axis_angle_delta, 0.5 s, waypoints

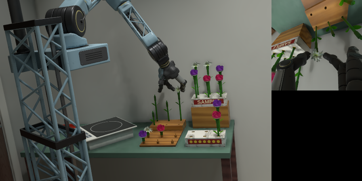R 695 0 230, 52 9 -85, -12 99 4, 41, tips 0 -33 176, 30 108 170, 0 31 178, -30 105 171. Camera -715 -1321 666, 63 75 -21, 74 -66 -13

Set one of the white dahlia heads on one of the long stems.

position: -0.5 0.1 0.0; gripper: 2.4; thumb: 0.0 1.9 -0.5; index: 0.0 0.4 -0.2; middle: 0.0 -2.9 -1.1; ring: 0.0 -0.4 0.2
